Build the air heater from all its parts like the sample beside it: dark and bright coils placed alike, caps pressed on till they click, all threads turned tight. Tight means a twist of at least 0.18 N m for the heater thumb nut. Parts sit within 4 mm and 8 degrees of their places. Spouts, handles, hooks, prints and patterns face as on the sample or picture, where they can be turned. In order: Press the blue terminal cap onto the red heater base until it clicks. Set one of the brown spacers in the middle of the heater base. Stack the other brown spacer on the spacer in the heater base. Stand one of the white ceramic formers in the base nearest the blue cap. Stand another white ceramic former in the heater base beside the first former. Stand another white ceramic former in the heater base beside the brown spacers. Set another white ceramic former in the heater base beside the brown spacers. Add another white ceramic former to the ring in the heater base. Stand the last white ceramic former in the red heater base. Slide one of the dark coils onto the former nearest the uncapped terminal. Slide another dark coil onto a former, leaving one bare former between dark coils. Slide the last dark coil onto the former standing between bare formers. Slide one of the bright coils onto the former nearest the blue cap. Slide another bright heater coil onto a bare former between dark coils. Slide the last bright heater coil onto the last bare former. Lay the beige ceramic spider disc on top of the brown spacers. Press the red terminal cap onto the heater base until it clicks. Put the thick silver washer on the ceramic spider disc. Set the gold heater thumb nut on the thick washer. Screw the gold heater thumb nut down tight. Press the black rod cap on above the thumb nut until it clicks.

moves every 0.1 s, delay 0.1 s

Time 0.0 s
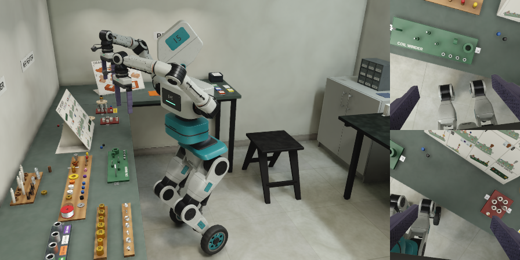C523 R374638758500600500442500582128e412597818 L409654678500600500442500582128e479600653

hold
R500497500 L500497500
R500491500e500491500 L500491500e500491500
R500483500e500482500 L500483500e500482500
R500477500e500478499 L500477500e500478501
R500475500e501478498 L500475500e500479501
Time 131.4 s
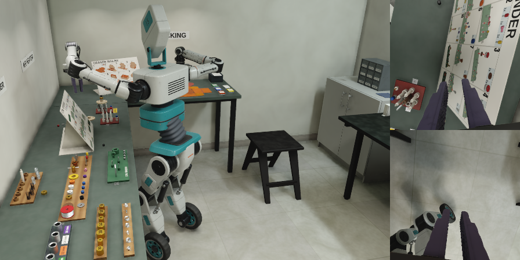C523 R476681875502600492597500523019e540633848 L322653753505600493417500445025e349603689

L481488452499512500500e508490470
L480491452499513500500e507495472
L479493452500513500500e507498472
L479497451499513500500e508499473
L480500451499513500500e506503475
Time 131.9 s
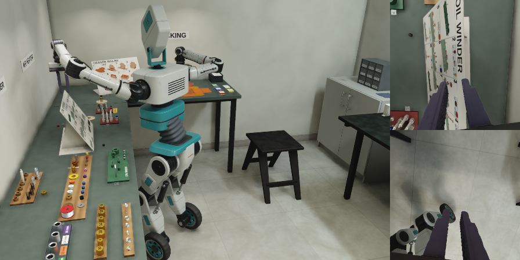C523 R476681875502600492597500523019e540633848 L312648729503600492407500464025e352600675

L483504451499513500500
L485507450499513500500
L487512450499514500500
L490516451499514500500
L493520452499514500500
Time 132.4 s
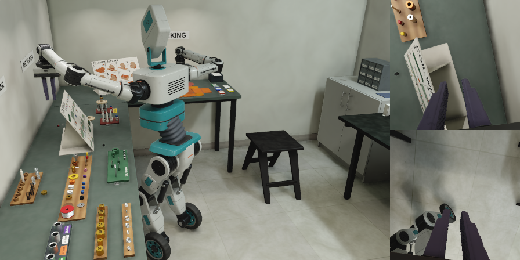C523 R476681875502600492597500523019e540633848 L302652699501600491400500492025e356608656

L496524454499514500500
L499528456499513500500
L501530457499513500500
L502531457499513501500
L502530457499513501500
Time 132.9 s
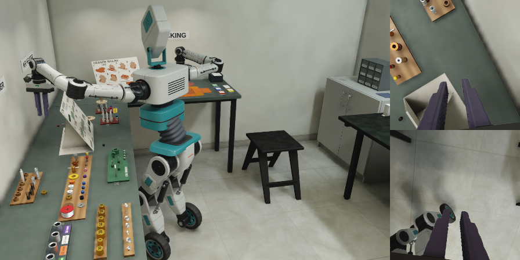C523 R476681875502600492597500523019e540633848 L301665676499599490401500515025e362619643

L501528456500513500500
L501526455500514499500
L500522453500514500500
L499519451500514500500
L498516450500515500500
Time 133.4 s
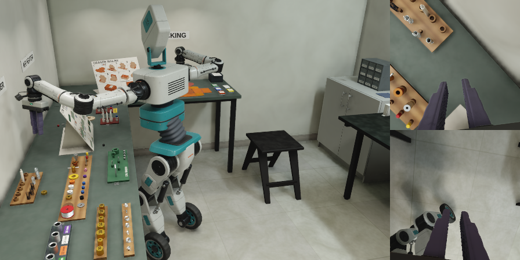C523 R476681875502600492597500523019e540633848 L302680651496600491409500541025e372632631

L497513450500515500500
L496510449500515500500
L496508449500515500500
L496507449500515500500
L496510452499515499500
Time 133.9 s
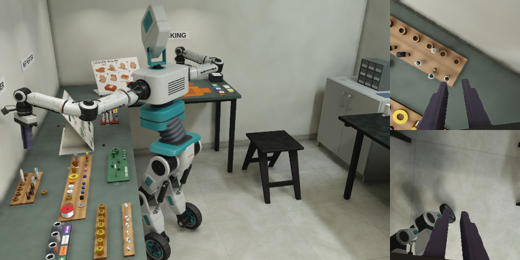C523 R476681875502600492597500523019e540633848 L300687623494600494424499565025e377637627

L496518465499511500500
L497526480499506500500
L498523491499503500500
L499515498
L500508500
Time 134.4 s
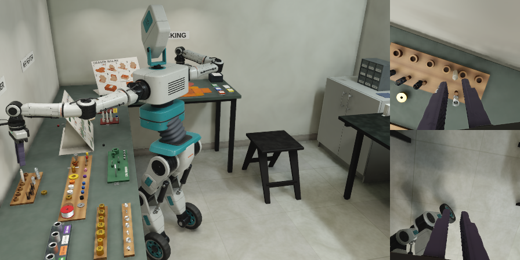C523 R476681875502600492597500523019e540633848 L299698606494600495436500577025e375636629

L500503501
L499501501
hold
hold
hold
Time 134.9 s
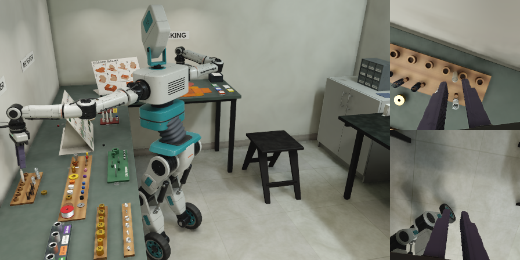C523 R476681875502600492597500523019e540633848 L299700606494600495436500577025e375636629

L499504500
L499510499
L500516499
L500519500
L500517500
